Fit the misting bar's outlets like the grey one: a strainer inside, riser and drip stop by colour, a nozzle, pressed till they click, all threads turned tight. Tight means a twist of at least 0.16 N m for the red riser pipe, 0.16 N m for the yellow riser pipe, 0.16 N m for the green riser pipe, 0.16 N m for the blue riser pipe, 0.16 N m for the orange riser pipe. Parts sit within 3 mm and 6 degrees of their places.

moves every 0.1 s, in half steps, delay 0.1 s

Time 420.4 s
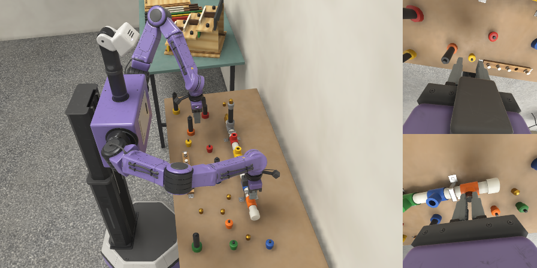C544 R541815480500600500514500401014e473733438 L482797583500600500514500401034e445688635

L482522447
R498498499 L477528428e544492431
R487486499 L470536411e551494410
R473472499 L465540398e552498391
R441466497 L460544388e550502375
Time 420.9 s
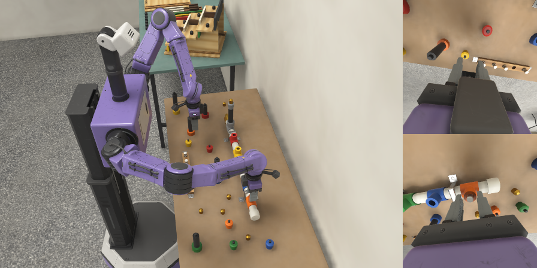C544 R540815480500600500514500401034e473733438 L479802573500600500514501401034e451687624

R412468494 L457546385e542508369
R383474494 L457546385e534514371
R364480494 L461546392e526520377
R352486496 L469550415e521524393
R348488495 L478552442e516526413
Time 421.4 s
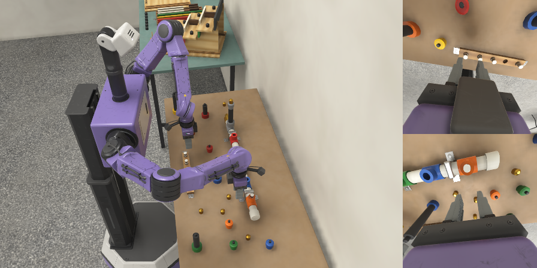C544 R523809479501600500514500401034e462728427 L471811551500600501514501401034e460688599

R348490495 L487548468e513524439
R354492495 L494538485e510518460
R375504496 Le505510478
R401518499
R438530500
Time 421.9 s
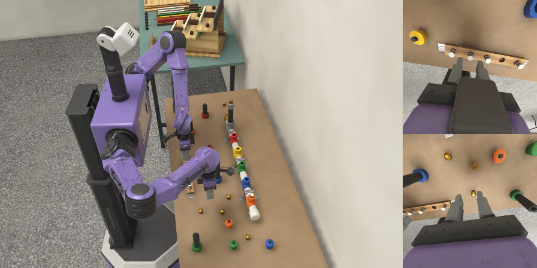C544 R494807478501600500514500401034e443731414 L469819543499600500514500401034e462693586

R469534500
R489524499
hold
R498504501
hold
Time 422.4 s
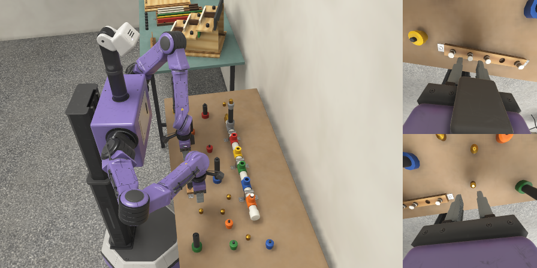C544 R486812478500600500514500401034e440734411 L469820543500600500514500401034e462693585

hold
hold
L502512499
L502524499
L502538499
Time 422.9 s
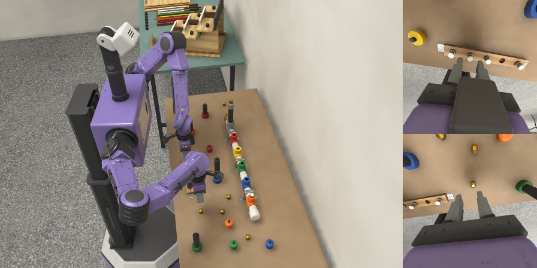C544 R486812478500600500514500401034e440734411 L469820543500600500514500401034e462693585

L502542499e510522466
L502536499e509520471
L500528500e507516478
L500516500e502508485
Le500504492
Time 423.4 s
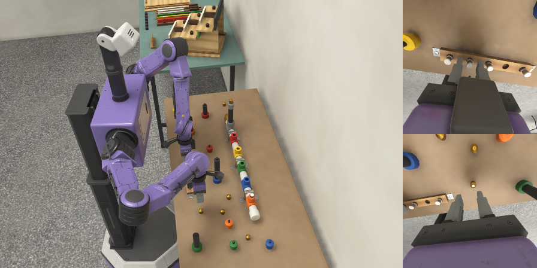C544 R486812478500600500514500401034e440734411 L469828543499600500514500401034e464697579

R500500500
hold
hold
L500500500500500500477
hold
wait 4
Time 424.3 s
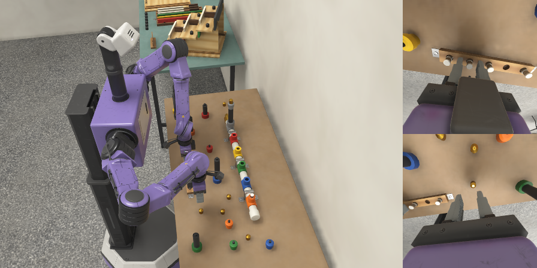C544 R486812478500600500514500401034e440734411 L469828543500600500514500401033e464697578

hold
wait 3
L499484502
L501466502
L507440502e492470558
L519424503e495470576
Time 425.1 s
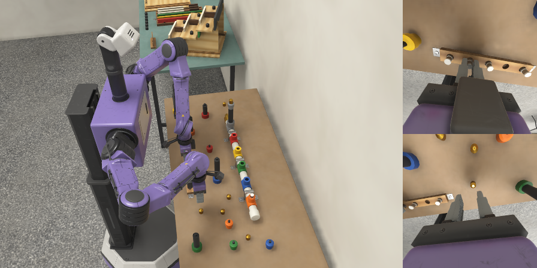C544 R486812478500600500514500401034e440734411 L469826543500600500514500401014e464696580

L553420507e505480592
L588428512e516498591
L618444517e528516584
L631458519e532528568
L638466520e535534553
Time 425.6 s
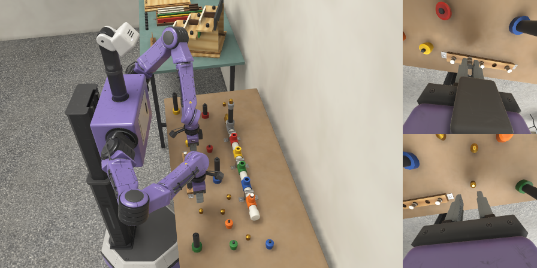C544 R486812478500600500514500401034e440734411 L481812544499600500514500401014e465693597

L640468521e535538540
L642468521501500498500e535540530
L642470521
L639470519
L631474517
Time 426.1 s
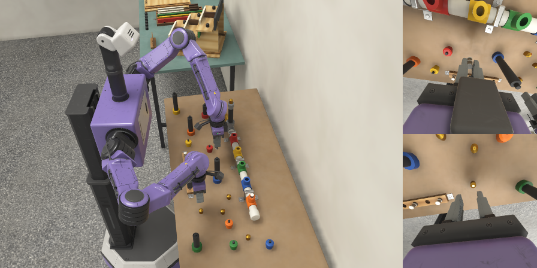C544 R486812478500600500514500401034e440734411 L509805548499600500514500401014e472701605

L609486515
L584502511e527544493
L552518507
L526526504
L508524500
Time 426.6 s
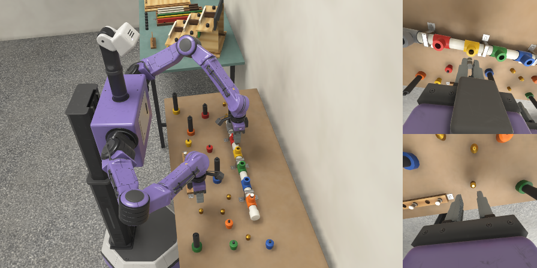C544 R486812478500600500514500401034e440734411 L530803551500600500514500401014e478709605

L502518499
hold
hold
L498502501
hold
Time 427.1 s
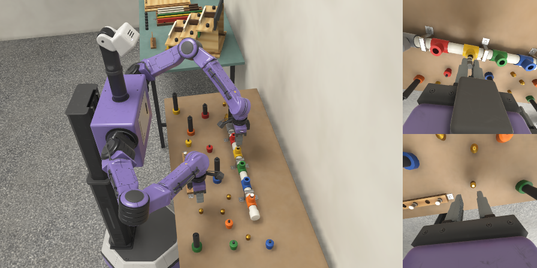C544 R486812478500600500514500401034e440734411 L531807551500600500514500401014e479712604

hold
hold
L499502498
L499504496
L499510496
L499512498
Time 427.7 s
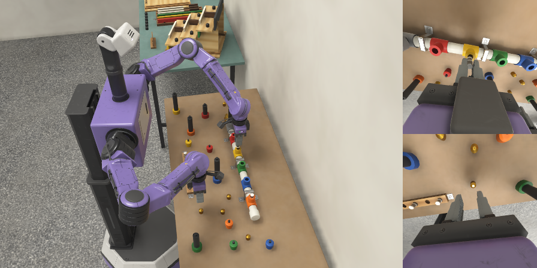C544 R486812478500600500514500401034e440734411 L531807551500600500514500401014e479712604

L499514498
L500514500
L500514500
L500516500
L500516500
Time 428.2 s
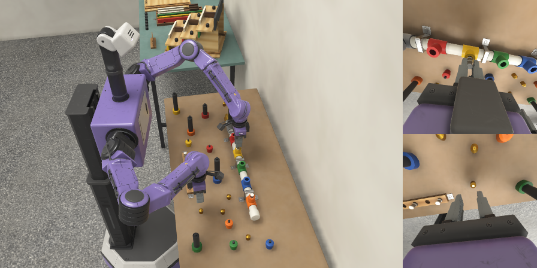C544 R486812478500600500514500401034e440734411 L531810551500600500514500401014e480713603

L500516500
L500514500
L500514500
L500514500
L498514501
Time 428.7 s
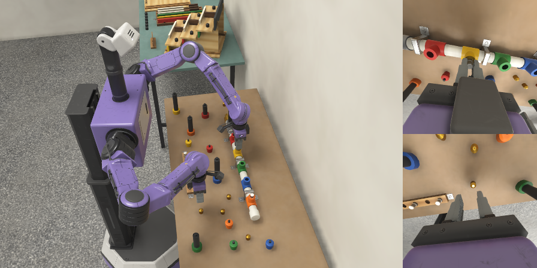C544 R486812478500600500514500401034e440734411 L531813551500600500514500401014e481714602

L498512501
L498508501
hold
hold
hold
L498500501500500500520
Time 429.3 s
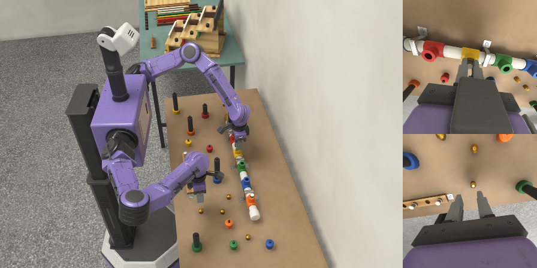C544 R486812478500600500514500401034e440734411 L531815551500600500514500401014e481715602

hold
L500500500
hold
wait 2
L498492501
L494476502
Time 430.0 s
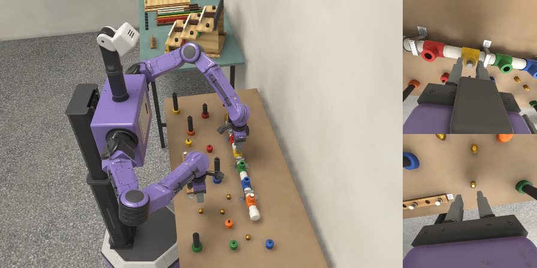C544 R486812478500600500514500401034e440734411 L531815550500600500514500401034e481715602

R496500509 L479458508
R488500526500498500500 L455448518e474452536
R478502549500494500500 L427450528
R466502575500488500500e558482532 L401464539
R458504598500484500500e578480546 L382480546
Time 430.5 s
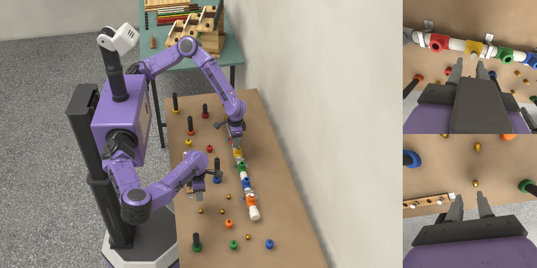C544 R485812481500600500515500401034e442733413 L525808553501600500514500401034e478708606

R451504614500482500500e595480562 L370492549
R450512610500482500500 L366500550
R457524594500484500500 L366502550
R470534566 L368502549e440452539
R483536538502494501500 L370502549
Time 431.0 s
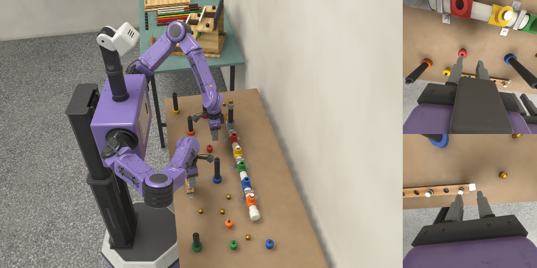C544 R476814501500600499526499403034e460729425 L500806562501600500514500401034e466695615

R494530516 L385510543
L407524533
R500508500 L438534523
L466538511
L487530505
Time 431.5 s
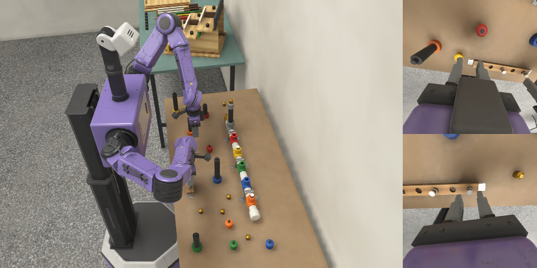C544 R474820506500600500529500404034e465731429 L479808570501600500514500401034e457688618

Le514508496
hold
hold
hold
hold
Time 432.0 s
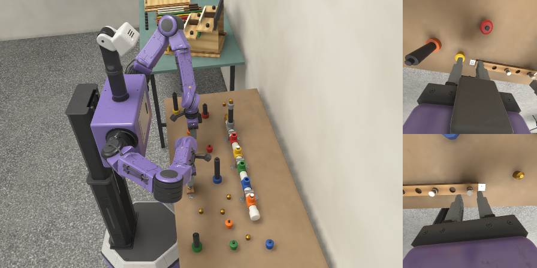C544 R474820506500600500529500404034e465731429 L477812570500600500514500401034e459689616

R500512500
R498524501
R498536501
R498540501
R500536500
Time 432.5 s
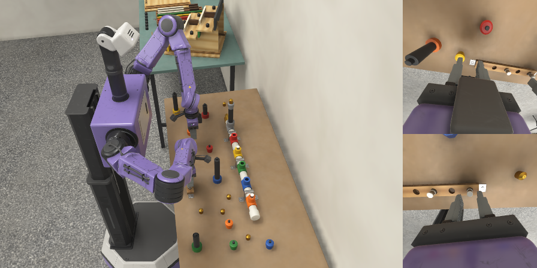C544 R474823506499600500528500404034e466733430 L477812570500600500514500401034e459690617

R500528500
R500518500
hold
hold
hold
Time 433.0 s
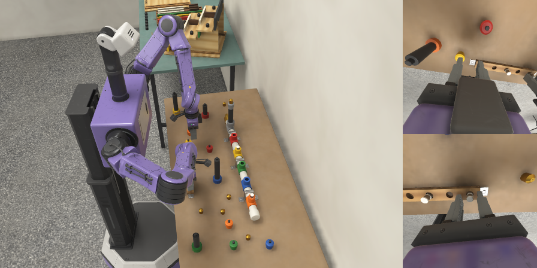C544 R474828506499600500528500404034e468735431 L477812570500600500514500401034e459690617

R500500500499500498477
hold
hold
hold
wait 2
R500482500
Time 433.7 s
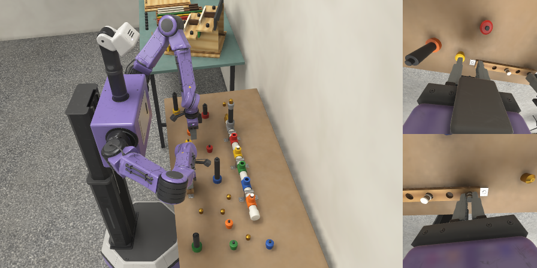C544 R474828506500600500529500404014e468735431 L477812570500600500514500401034e459690617

R500464500
R508438500
R521424501500502500500
R555422498501504502500
R588430497501506502500
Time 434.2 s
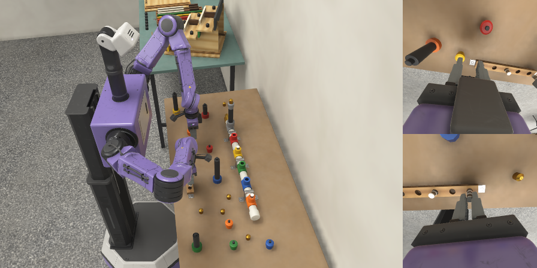C544 R475819506501600500528500404014e466731429 L477812570500600500514500401034e459690617

R619444498501508502500
R636456497500510500500
R642464498500510500500
R644468495499510498500
R644468495499510498500
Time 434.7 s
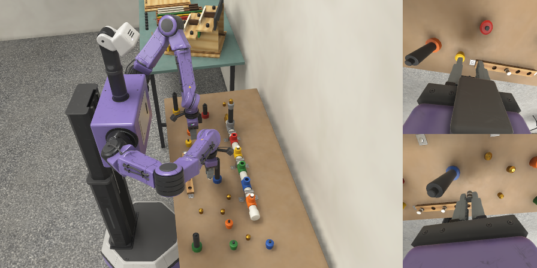C544 R500808505499600500522500402014e466726432 L477812570500600500514500401034e459690617

R644468495499510498500
R642470496499510498500
R635474495499508498500
R613486497499506498500
R588502497
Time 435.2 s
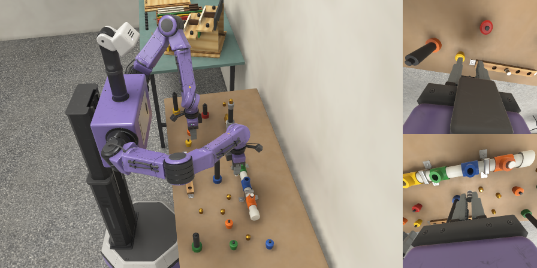C544 R528802504499600500516500401014e474726442 L477812570500600500514500401034e459689616

R555518498499504498500
R527526499
R510526499
R502520499
hold
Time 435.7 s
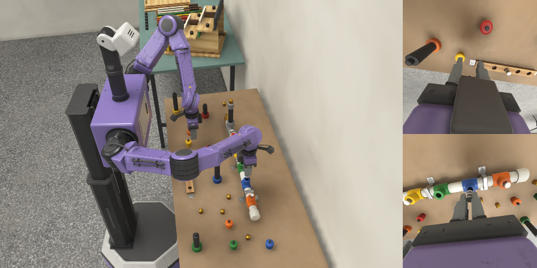C544 R537806504500600500514500401014e478728449 L477812570500600500514500401034e459690617

hold
hold
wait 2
R499504498
R499510498
R499514498
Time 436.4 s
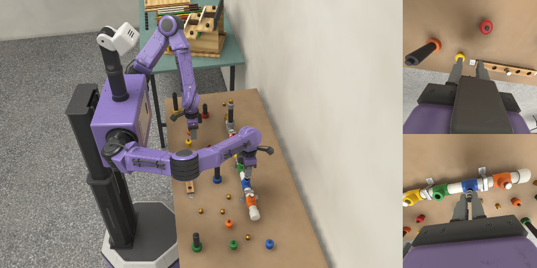C544 R537807504500600500514500401014e478729449 L477812570500600500514500401034e459690617

R499514498
R500514500
R498516501
R498516501
R500516500
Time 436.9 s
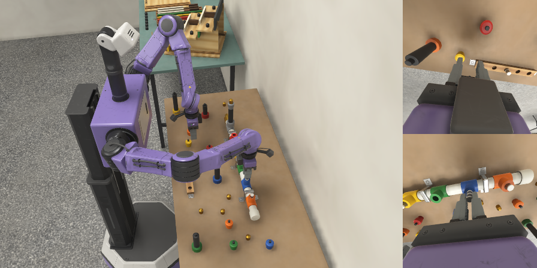C544 R537810504500600500514500401014e478731449 L477812570500600500514500401034e459690617

R500514500
R500514500
R500514500
R500516500
R500516500
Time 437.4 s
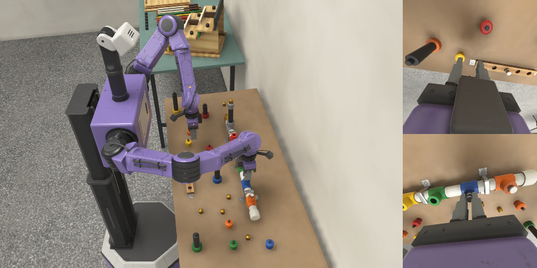C544 R537813504500600500514500401014e479732449 L477812570500600500514500401034e459690617

R500516500
hold
hold
hold
R500502500500500500520
hold
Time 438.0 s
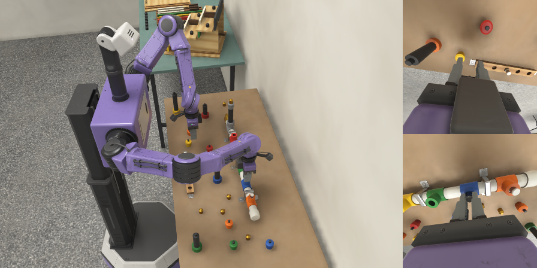C544 R537815504500600500514500401014e479733449 L477812570500600500514500401034e459690617

hold
hold
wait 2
R494492500
R482480496
R460468490 L494500493
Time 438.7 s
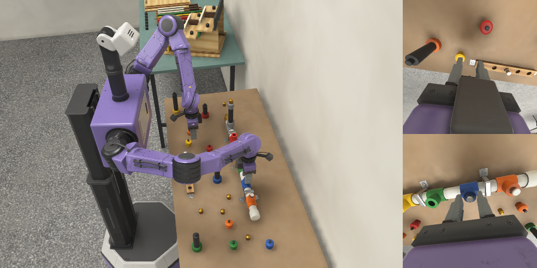C544 R537815504500600500514500401034e479733449 L477812570500600500514500401034e459690617

R433466480 L484502477
R402470472 L468504457
R379478466 L454506434
R366484463 L449514424
R360486462501500502500 L451526430
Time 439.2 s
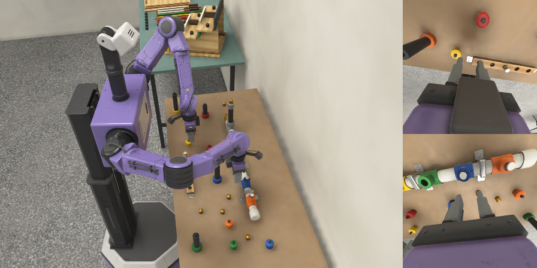C544 R523809500501600500514500401034e472728439 L474813565500600500514500401034e459688610

R358488463 L464536450
R358488463 L478538473
R372498468 L491530488
R394512474e438524446 L495518497
R425526482e459524463 L500508500498500501500
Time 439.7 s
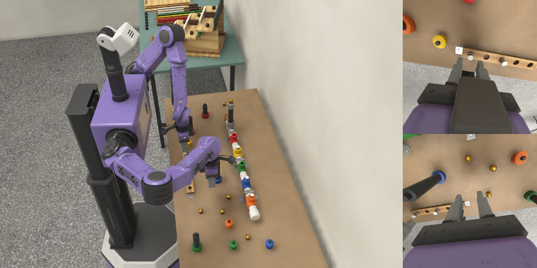C544 R496807492501600500514500401034e456727422 L467819555500600501514501401034e461689593

R458534490
R482528494
R494518500
R498508501
hold
